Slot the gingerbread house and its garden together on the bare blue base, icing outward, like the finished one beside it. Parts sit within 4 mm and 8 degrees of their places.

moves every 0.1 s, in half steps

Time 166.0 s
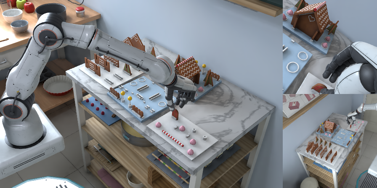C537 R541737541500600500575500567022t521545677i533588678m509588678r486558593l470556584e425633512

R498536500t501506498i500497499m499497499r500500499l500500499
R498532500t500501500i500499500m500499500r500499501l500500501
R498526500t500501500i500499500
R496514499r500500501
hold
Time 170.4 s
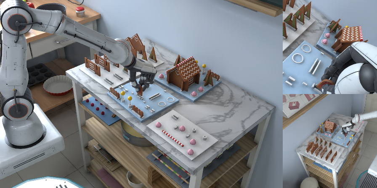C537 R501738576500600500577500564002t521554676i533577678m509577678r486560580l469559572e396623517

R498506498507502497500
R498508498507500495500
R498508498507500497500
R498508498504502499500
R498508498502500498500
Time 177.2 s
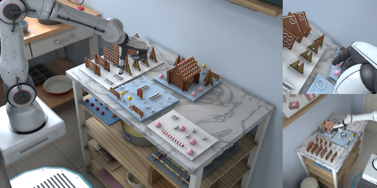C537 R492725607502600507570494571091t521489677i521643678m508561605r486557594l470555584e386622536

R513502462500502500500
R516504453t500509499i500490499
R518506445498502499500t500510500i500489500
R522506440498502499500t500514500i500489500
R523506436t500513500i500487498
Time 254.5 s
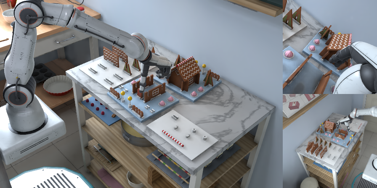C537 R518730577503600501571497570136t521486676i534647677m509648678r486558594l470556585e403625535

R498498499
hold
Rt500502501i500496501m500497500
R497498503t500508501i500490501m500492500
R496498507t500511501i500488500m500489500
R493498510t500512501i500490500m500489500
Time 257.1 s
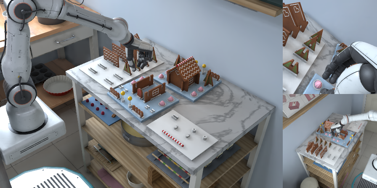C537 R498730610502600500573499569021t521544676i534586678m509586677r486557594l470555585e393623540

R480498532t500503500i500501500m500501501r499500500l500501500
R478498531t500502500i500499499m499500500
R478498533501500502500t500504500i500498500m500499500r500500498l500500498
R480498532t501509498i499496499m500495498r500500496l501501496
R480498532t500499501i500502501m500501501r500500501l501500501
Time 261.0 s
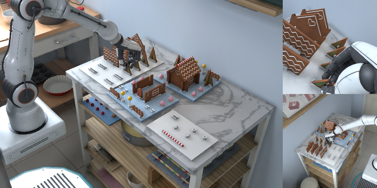C537 R484743632500600500574500567011t521550677i534582679m509583678r486557594l469556585e397625548

Rt500506500i500494500m500495500
Rt500505500i500494500m500495500
Rt500505500i500493500m500495500
Rt500503499i499497499m500499499
Rt500509497i499495498m500498498r500500498l501500498
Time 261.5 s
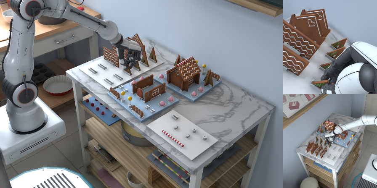C537 R484743632500600500574500567003t521553678i534577679m509579678r486557594l470556585e396625548

Rt501514495i498494497m499496497r500500496l501500496
Rt501515495i498493497m499494498r500500496
R499492498i498492497m499494498r500500496l501501496
R498482499t501513496r500500496l501501496
R499472489m500495497r500501496
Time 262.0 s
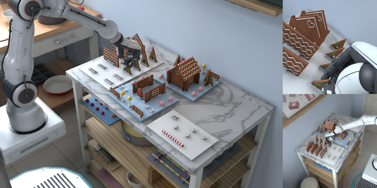C537 R484741632500600500574500567001t521555677i534578679m508578678r486557587l470557578e396625548

R495466474r500501496l500501497
R493470446500502500500r500501496l500501497
R490478416500504500500
R489486397r499501496l500501497
R488488392499504502500
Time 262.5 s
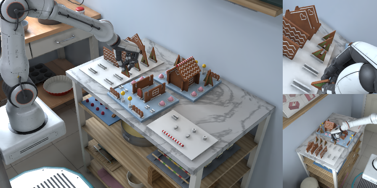C537 R482735612500600501575499566001t521555677i534577679m509579678r486558582l469558574e386622538

R488494394
R489498403498502501500r500502499l500501499
R492504422498502501500
R496512451498502501500
R497514474t502513496r499502499
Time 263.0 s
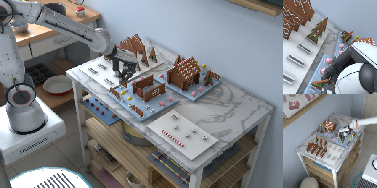C537 R481735592500600501577499564001t521555677i534577679m509579678r486560580l469560573e376621531

R499508489
hold
hold
hold
hold
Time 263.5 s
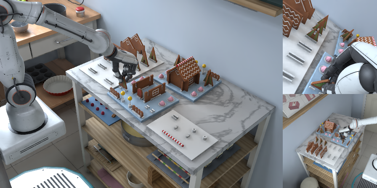C537 R481736592500600500577500564001t521555677i534577679m509579678r485561579l469560573e376621531

hold
R500500500
hold
R500500500
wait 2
R500502500500502500500
R501504498502506499500
R501508498502508499500
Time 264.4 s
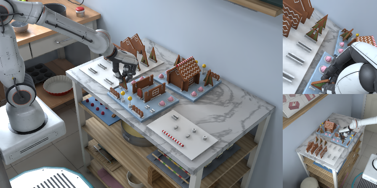C537 R481737592500600500578500562001t521555677i534577679m509579678r485561579l469560573e376621531

R501508498
R500510500500502500500
R500510500500502500500
R500510500
R498510499
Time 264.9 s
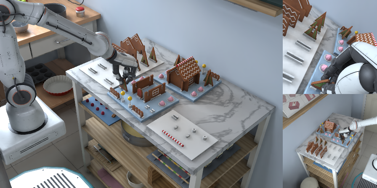C537 R481740592500600501580499560001t521555677i534577679m509579678r485561579l469560573e377621532

R499510498
R501510498
R500506500
hold
hold
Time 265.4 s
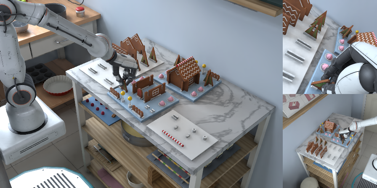C537 R481741592500600501580499560001t521555677i534577679m509578677r485561579l469560573e378621532

R500500500
hold
hold
hold
R500500500
hold
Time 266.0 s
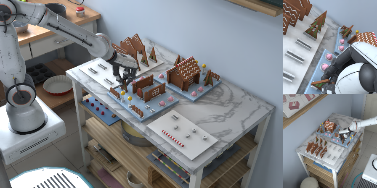C537 R481741592500600501580499560001t521555677i534577679m509579677r485561579l469560573e378621532

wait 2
Rt502509497i499494498m500497499
Rt500503499i500498499m500499499
Rt500499500i500501500m500501500r501500500l499500500
Rt500499500i500502500m500501500
Rt500498500i499502500m500502500
Rt500498500i500503500m500503500
Rt500494500i500507500m500506500r499499502l501500502
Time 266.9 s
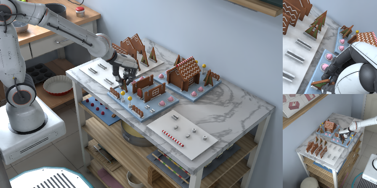C537 R481741592500600501580499560008t521552677i534580679m509582678r486561580l467560573e378621532

Rt500489499i500511499m500511500r499499505l502497506
Rt500486499i500515499m500515500r500498505l501498505
Rt500488500i500512500r500498509l502497507
Rm500506500r500499505l500500504
Rr500501505l501500502
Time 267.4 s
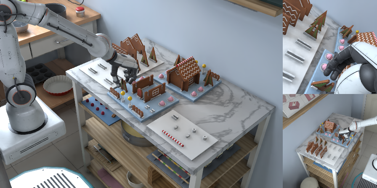C537 R481741592500600501580499560040t521536677i534597678m509597678r486558589l469557581e378621532

Rr500500503l501500502
Rr500500503l501500502
R499496498
R499484498r500499502l500499502
R498472499
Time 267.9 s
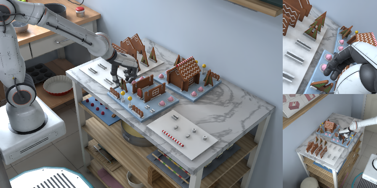C537 R481739592500600501580499560040t521536677i534597678m509597678r486558593l469556584e377621532

R498460499
R499458502l501500501
R505464510500506500500
R511478520498512501500
R513490527496514501500
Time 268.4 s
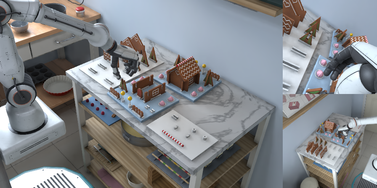C537 R482731595500600500584500555040t521536677i534597678m509597678r486557594l470556585e374621530

R514494531496516501500
R513494533498518499500
R514494536498520499500
R517496541496522499500
R522498546496524499500
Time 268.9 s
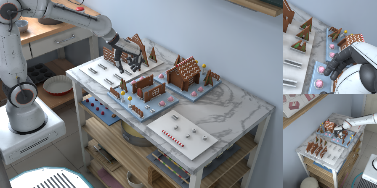C537 R487730605499600497592502538040t521536677i534597678m509597678r486557594l470556585e381621535

R524498553496528499500
R528496560494532498500
R529496565494534498500
R530496567494536498500
R531496565494536500500
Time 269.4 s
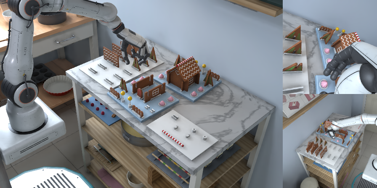C537 R493729621497600493599503510040t521536677i534597678m509597678r486557594l470556585e395625549

R531498565494534500500
R531498565494534498500
R529496565494534498500
R529496565494536500500
R529498563494534500500
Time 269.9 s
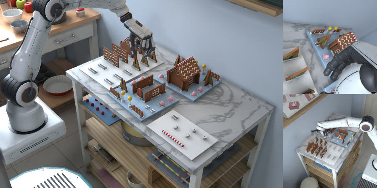C537 R502728641493599488596503473040t521536677i534597678m509597678r486557594l470556585e409637571

R527500558496530501500
R526500554496528499500
R522502546496524499500
R519504541496522501500
R513508525498516501500
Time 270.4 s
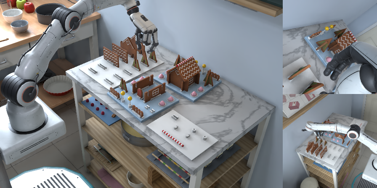C537 R508729655490599486586501449040t521536677i534597678m509597678r486557594l470556585e421660591

R509514513499508502500
R503508503
R501502498500500500500
R501498498
hold
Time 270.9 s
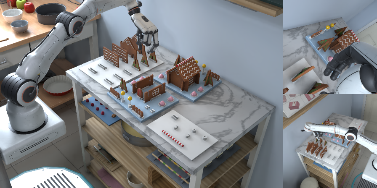C537 R508731656490598486585501447040t521536677i534597678m509597678r486557594l470556585e423667594

hold
R501508496
R502520494502500501500
R501528496
R501530496
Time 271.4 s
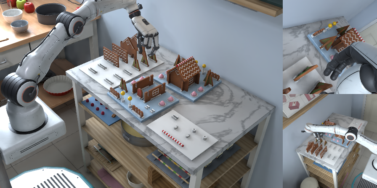C537 R509736656489598486585502447040t521536677i534597678m509597678r486557594l470556585e423667594

R499530498
R499524498
R499514498
hold
hold
hold
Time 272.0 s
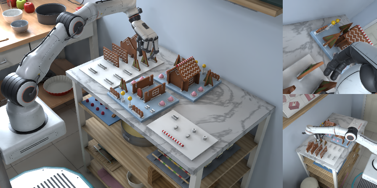C537 R509741656489598486585502447040t521536677i534597678m509597678r486557594l470556585e423668594

hold
hold
R499498496
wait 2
Rt501502500i500498500
Rt501508500i500492500m500494501
Rt500513500i500487500m500489501
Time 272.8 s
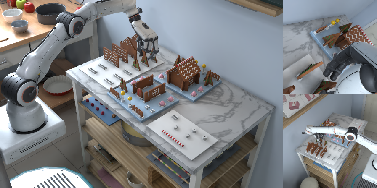C537 R509741656489598486585502447032t522540677i534592678m509595678r486557594l470556585e423667594

Rt500512500i500487500m500488500
Rt500511500i500493500m500487500
Rt500501500i500496500m500497499
Rt500505498i499498499m500496497r500500499l500500499
Rt501510496i499497498m499495496r500500496l500500496
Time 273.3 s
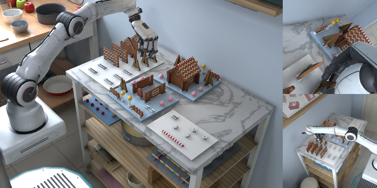C537 R509741656489598486585502447018t522546677i533581678m509589679r486557593l470556584e423667594

Rt501513496i499496498m499493497l501500496
R499490498r500500496l501501496
R499478498m500491497r500500496l501501496
R499460496t500510497m500490496r500500496
R498444493500498500500i500499500r500501496l501501497
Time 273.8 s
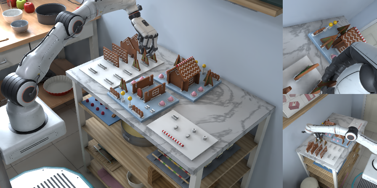C537 R509735655489598486585502448014t522549676i533578676m509590679r486557586l470557578e423666594

R492438483500488500500r500501496l500501497
R484440468500478500500
R480444456501472498500r499501496l500501497
R475456451501466498500
R472470448500464500500r499501497l500501497
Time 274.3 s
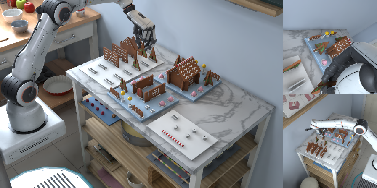C537 R504721646494599484596501471013t522549676i533577676m509590679r486559581l469559574e414646581

R472480446500464500500
R472484446500462500500t499509498r500502499l500501499
R472488448500462500500
R472490446500464500500
R472494446502464501500
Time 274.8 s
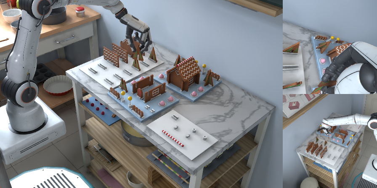C537 R498718633500598483600501503014t522548677i533577676m509589679r486560580l469560572e401629560

R470496445502462501500
R473496444500464500500
R474496446500464500500
R472496446500464500500
R473496444500464500500
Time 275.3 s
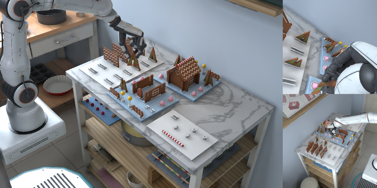C537 R491718618507598484592500539014t522548677i533577676m509589679r486560580l469560572e387623542

R472496446502464501500
R476498449502466501500
R477498451499468502500
R480498456499472502500
R482500463501474502500t498509497m500489496r500501499
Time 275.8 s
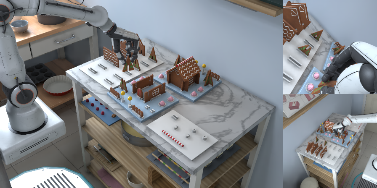C537 R485717605512598487575499566014t522548677i533577676m509589679r486560580l469560572e375621531

R482500463499476502500
R482500463500476500500
R483502466500476500500
R484506468499478502500
R487508473499482502500
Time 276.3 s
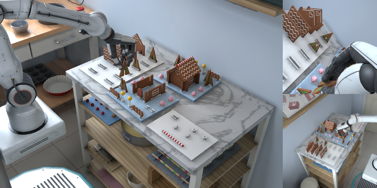C537 R480718595516598491557499582014t521548676i533577676m510589679r486561579l469560572e368622527

R491512483499488502500
R497510491500492500500
R499508496
R499502498499500502500
hold
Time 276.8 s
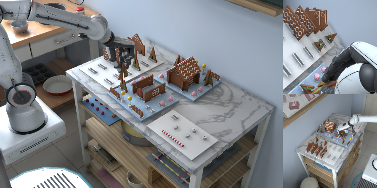C537 R480720593516598491553499585014t521548676i533577676m510589679r486561579l469560572e368622528

hold
hold
hold
R500500500
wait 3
R499502498501502498500
R497506497501504496500
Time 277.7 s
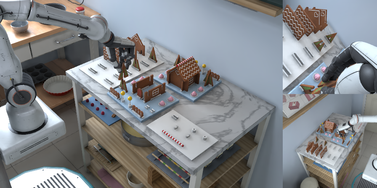C537 R479721593516598491554499584014t521548676i533577676m510589679r486561579l469560572e368622528

R497508497501504496500
R497510497
R499510498
R501510498
R501510498
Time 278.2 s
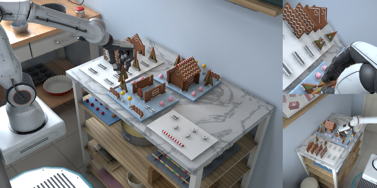C537 R479724592517598491555498583014t521548676i533577676m510589679r486561579l469560572e367622527

R501510498
R500510500
R500510500
R498510499
R498510499
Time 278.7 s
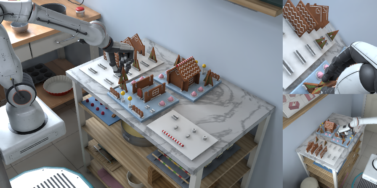C537 R479727592517598491555498583014t521548676i533577676m510589679r486561579l469560572e368622528

R500510500
R501510498
R499510498
R498508499
R500508500
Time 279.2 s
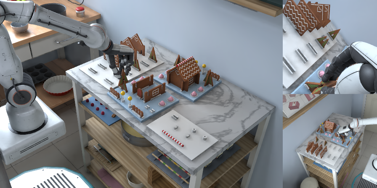C537 R479730592517598491555498583014t521548676i533577676m510589679r486561579l469560572e369622528

R500510500
R500510500
R500510500
R501510498t500509498m499489495
R501510498
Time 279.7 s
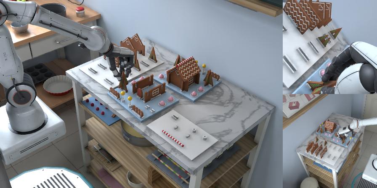C537 R479733592517598491555498583014t522548677i533577676m509589679r486561579l469560572e371622529

R498510499
R498510499
R500510500
R500510500
R501510498
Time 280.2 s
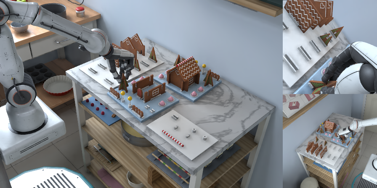C537 R479736593517598491555498583014t522547677i533577676m509588679r486561579l469560572e373621530

R501508498
R498510499
R498510499t499508498i500501500m500490496
R500512500t499509497
R500512500m500491496
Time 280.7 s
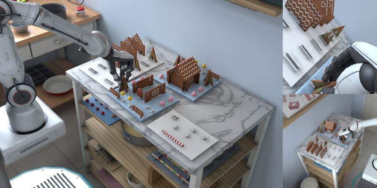C537 R479738593517598491555498583015t521546677i533578676m509587678r486561579l469560572e374621530

R499510498t500510497i500499500
R499498498t501512497
hold
R500500500m499492497
Rt501511497i499498499
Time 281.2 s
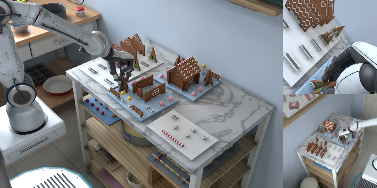C537 R479738593517598491555498583015t521547677i533578677m509588678r486561579l469560572e374621530

hold
hold
Rt500506499i500499500m500495498
Rt500501500i501500500m500499500
Rt500499500i500501500m500501500
Rt500499500i500502500m500502500
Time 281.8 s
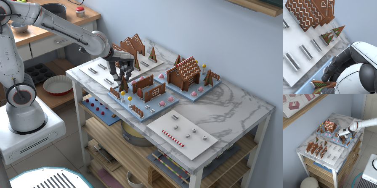C537 R479738593517598491555498583017t521545677i533578676m509588679r486561579l469560572e374621530

Rt500498499i500503500m500502499
Rt500498500i500504501m500503500
Rt501494500i500513501m500507500r500498503l501498503
Rt501494500i500514501r500499505l500498504
Rm500503500r500496507l501497508
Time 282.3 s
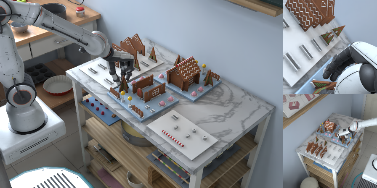C537 R479738593517598491555498583032t521540677i533590677m509595678r486559582l469558575e374621530

Rr500498508l500499505
Rr500500505
Rr500501505l500500502
R499492498r500500503l501500502
R499478498r500500503l501500502
